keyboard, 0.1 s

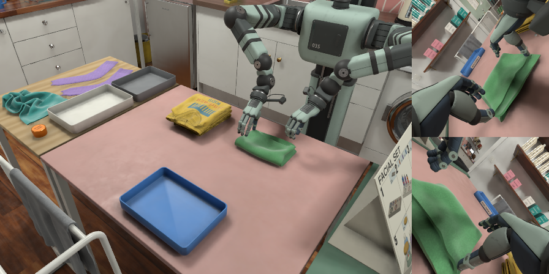R 167 685 975, -16 96 -25, -49 -30 -82, 78, tips 13 -6 104, 17 82 106, 3 86 105, -11 86 102. L 314 654 914, -15 98 -9, 82 18 54, 33, tips 12 -17 104, 18 -62 105, 3 -62 105, -11 -63 102. Base. Camera 1534, 0 59 81, 100 0 0

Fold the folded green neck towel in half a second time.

R> d2 r1 w4 x5 index 0 1 0
